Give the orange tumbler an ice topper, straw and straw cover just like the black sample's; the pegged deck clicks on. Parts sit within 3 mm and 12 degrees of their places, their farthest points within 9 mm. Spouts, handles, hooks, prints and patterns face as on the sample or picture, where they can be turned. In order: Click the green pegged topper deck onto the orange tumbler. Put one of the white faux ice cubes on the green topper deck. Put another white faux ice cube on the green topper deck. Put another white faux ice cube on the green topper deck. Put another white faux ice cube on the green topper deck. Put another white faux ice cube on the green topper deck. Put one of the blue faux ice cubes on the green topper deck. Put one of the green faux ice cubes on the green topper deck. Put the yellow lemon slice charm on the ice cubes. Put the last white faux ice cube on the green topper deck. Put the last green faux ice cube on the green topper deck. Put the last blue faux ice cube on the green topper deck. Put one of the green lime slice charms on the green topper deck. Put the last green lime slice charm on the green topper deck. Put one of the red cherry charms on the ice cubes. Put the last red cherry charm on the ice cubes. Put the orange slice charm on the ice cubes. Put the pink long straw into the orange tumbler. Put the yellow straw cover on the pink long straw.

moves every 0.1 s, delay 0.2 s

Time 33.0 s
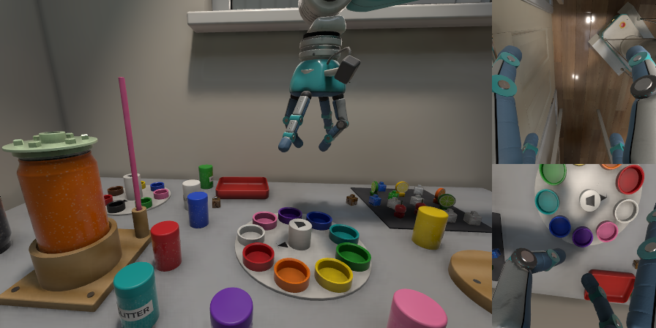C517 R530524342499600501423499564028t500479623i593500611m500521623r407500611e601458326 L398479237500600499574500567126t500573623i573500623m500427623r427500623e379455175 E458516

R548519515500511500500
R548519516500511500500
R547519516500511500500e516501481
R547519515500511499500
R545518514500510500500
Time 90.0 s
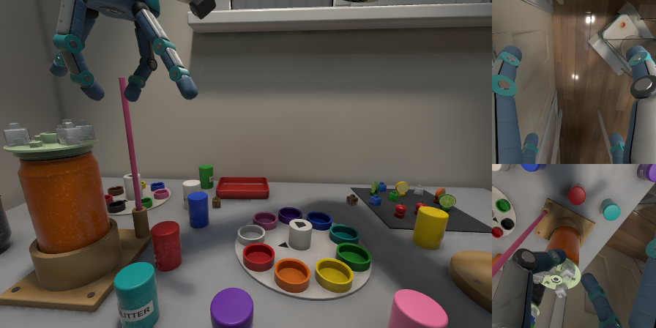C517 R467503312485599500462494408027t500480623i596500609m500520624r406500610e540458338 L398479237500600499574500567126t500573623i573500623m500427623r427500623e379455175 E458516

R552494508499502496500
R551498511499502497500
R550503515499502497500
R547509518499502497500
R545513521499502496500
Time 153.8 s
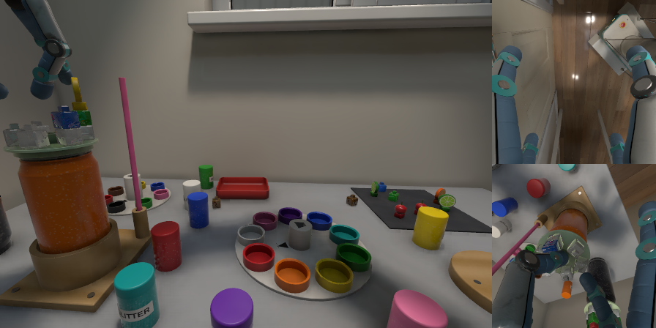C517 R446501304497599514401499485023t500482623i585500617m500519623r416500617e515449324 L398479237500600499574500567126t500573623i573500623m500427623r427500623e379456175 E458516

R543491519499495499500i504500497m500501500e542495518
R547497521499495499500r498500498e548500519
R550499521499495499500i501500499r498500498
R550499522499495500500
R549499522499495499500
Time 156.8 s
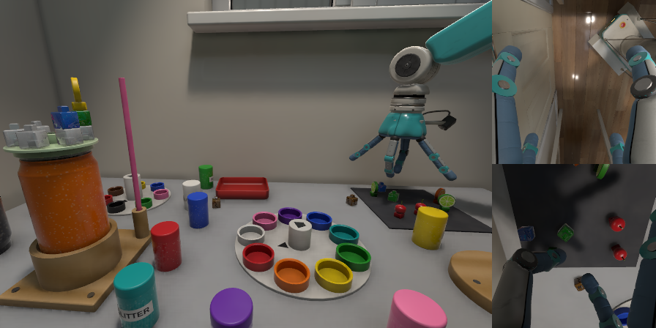C517 R584545367499600500424499436028t500480623i595500610m500521623r406500610e616458311 L398479237500600499574500567126t500573623i573500623m500427623r427500623e379456175 E458516

R502503500
hold
R500499499
hold
hold
hold
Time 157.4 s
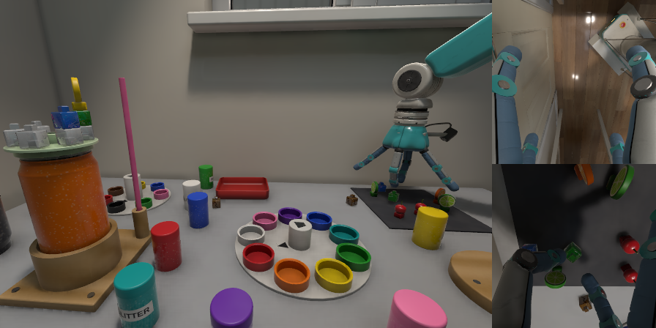C517 R588550369500600499424499435028t500480623i595500610m500521623r406500610e615459313 L398479237500600499574500567126t500573623i573500623m500427623r427500623e379456175 E458516

hold
R500499500
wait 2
R500502500
R500506500
R500511500
R499515500501499500500
R499514500
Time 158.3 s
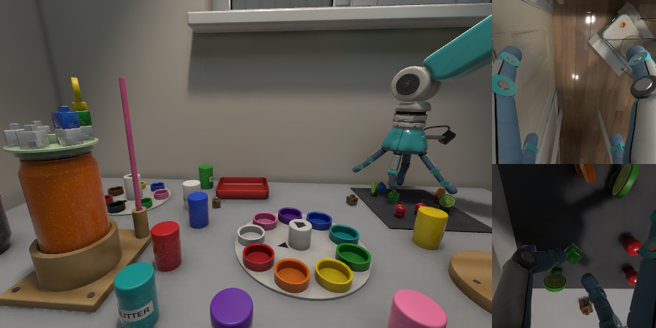C517 R588553369500600499424499435028t500480623i595500610m500521623r406500610e614459314 L398479237500600499574500567126t500573623i573500623m500427623r427500623e379456175 E458516

R499511500t500504500m500496500r498500498
R500506500t500505500
R500502500t500505500m500495500
R500500500t500505500m500495500
Rm500495500
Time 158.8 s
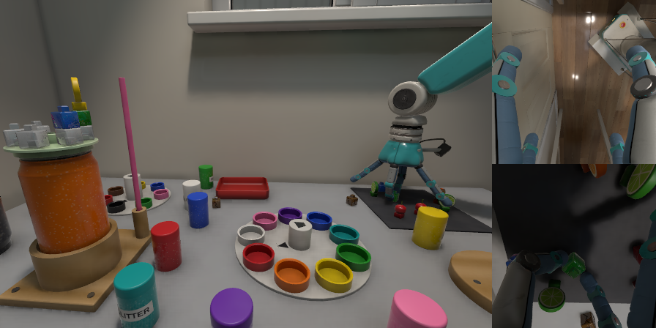C517 R587559369500600500425500434021t500483623i595500610m500518623r406500610e613461316 L398479237500600499574500567126t500573623i573500623m500427623r427500623e379456175 E458516

Rt500503499i501500499m500495498r498500498
Rt500511494i499500500m500484491r500500499
Rt500518488i497500503m500475482r503500502
Rt500519488i495500504m500474483r505500504
Rt500520487i495500504m500473481r504500503
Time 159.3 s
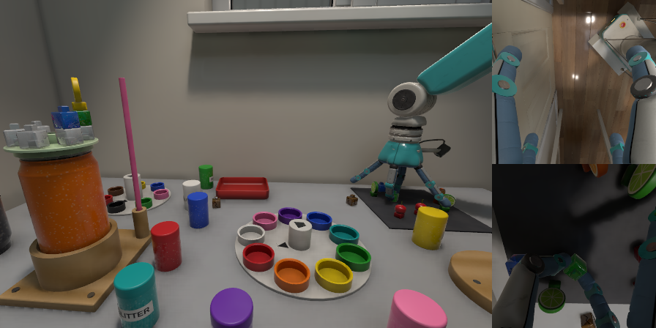C517 R587559369500600500425500434013t500487623i593500611m500514622r407500612e612462317 L398479237500600499574500567126t500573623i573500623m500427623r427500623e379456175 E458516

R501495499i495500504r503500502
R500489499i496500503r502500501
R497480498500501500500i497500502
R493473497500502500500
R484468494500504500500
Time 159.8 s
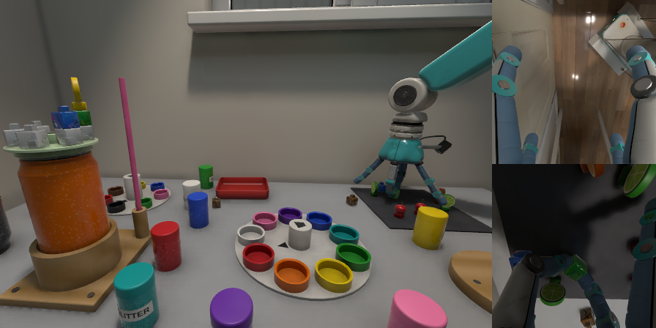C517 R587556369500600500425500434012t500488622i587500616m500513622r417500619e613461316 L398479237500600499574500567126t500573623i573500623m500427623r427500623e379456175 E458516

R475465490500506500500i498500501r497500498
R467465487500507500500e504498494
R462466486500508500500i497500502e501501499
R460467486500509500500
R460467485500509500500
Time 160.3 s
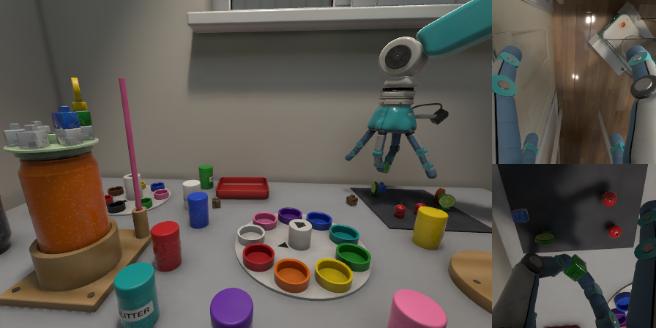C517 R574539364500600500419500442012t500488622i583500618m500513622r418500620e616458311 L398479237500600499574500567126t500573623i573500623m500427623r427500623e379456175 E458516

R460466485500509500500
R460467485499510500500i501500500
R459467485499510500500
R460467485500509500500i502500499
R460467485500509501500
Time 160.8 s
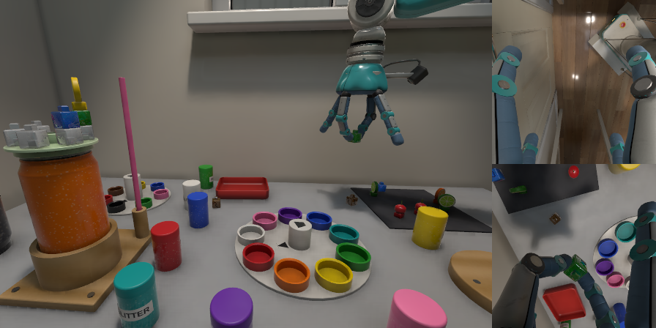C517 R551521356501600500410501457012t500488622i583500619m500513622r418500619e612457315 L398479237500600499574500567126t500573623i573500623m500427623r427500623e379455175 E458516

R460467485500509501500
R460467485500509500500e471493520
R460467485500509500500
R460467485500509500500
R460470485499509500500
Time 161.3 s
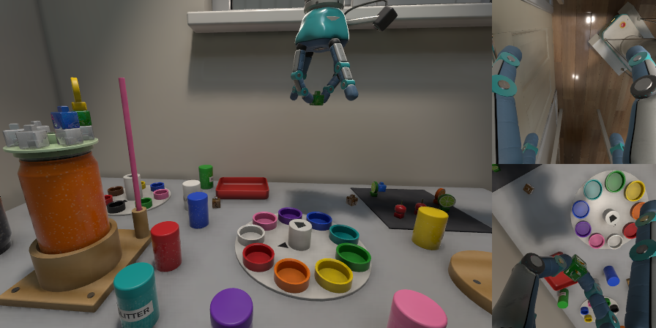C517 R528503348501600500404501473012t500488622i584500618m500513622r418500619e599456326 L398479237500600499574500567126t500573623i573500623m500427623r427500623e379456175 E458516

R457476484500509501500
R455482483500509501500
R453489483500509500500
R451495482500509500500e452491507
R450498481500509501500e452491503
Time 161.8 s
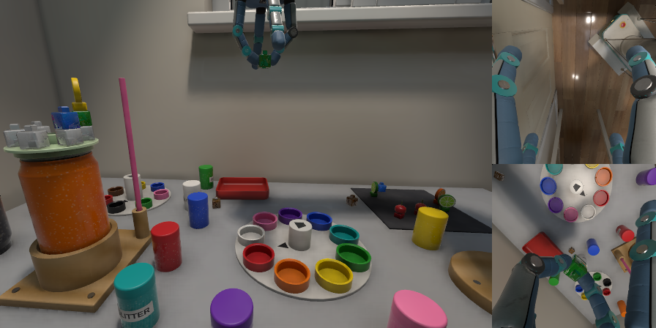C517 R504490339500600500400500490012t500488622i584500618m500513622r418500619e578452335 L398479237500600499574500567126t500573623i573500623m500427623r427500623e379456175 E458516

R450498481500509501500e452494500
R450499482500509500500e450495497
R450499482500509500500
R450499481500509501500
R450499481500509501500
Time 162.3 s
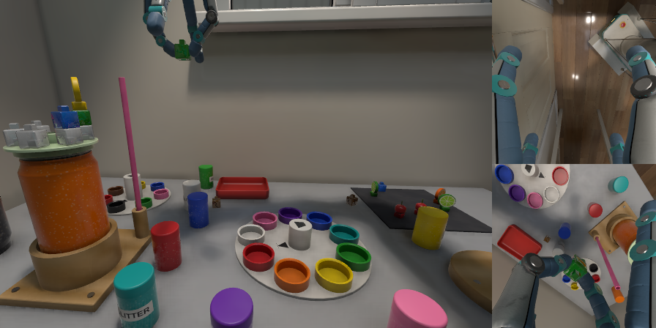C517 R476489329501600499400501508012t500488622i584500618m500513622r418500619e550447336 L398479237500600499574500567126t500573623i573500623m500427623r427500623e379456175 E458516

R450498481500509501500
R451499481500509501500
R455503482501509501500e456501477
R461509485501509500500e462503477
R471519489500508500500
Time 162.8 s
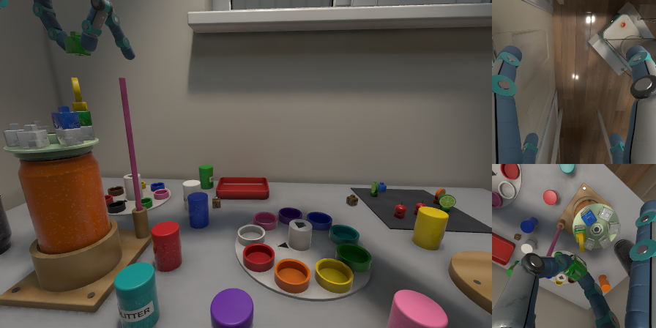C517 R448490319500600499403501525012t500488622i584500618m500513622r417500619e522447328 L398479237500600499574500567126t500573623i573500623m500427623r427500623e379456175 E458516

R482527493500507501500
R492530498500506501500
R499527499500504501500
R501517499
R501507499
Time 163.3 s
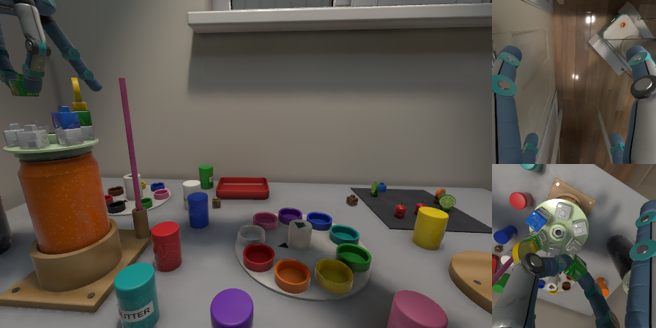C517 R437503315500600499408501538012t500488622i584500618m500513622r417500619e509453321 L398479237500600499574500567126t500573623i573500623m500427623r427500623e379456175 E458516

R501502499
hold
hold
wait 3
R501498499
hold
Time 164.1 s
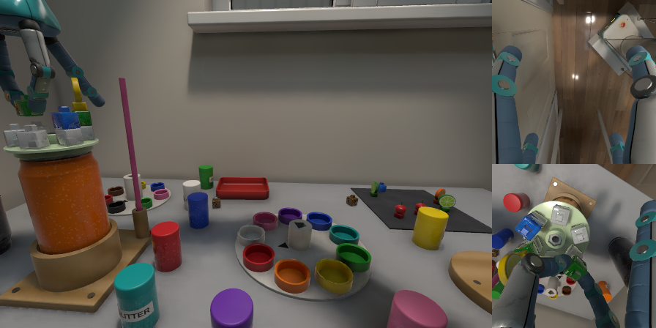C517 R437507315500600499408500539012t500488622i584500618m500513622r417500619e509456323 L398479237500600499574500567126t500573623i573500623m500427623r427500623e379456175 E458516

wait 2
R502500501500501499500
R502502502499501498500
R501504501499501498500
R501505500
R501504499
R501504499
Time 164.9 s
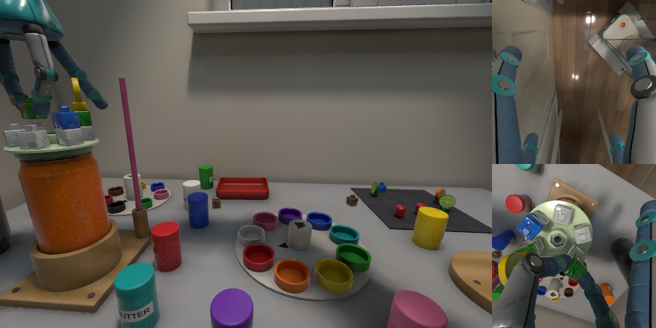C517 R437508316502600498408503540012t500488622i584500618m500513622r417500619e509457323 L398479237500600499574500567126t500573623i573500623m500427623r427500623e379456175 E458516

R501505499
R501507500
R501508500
R501509499
R501510500
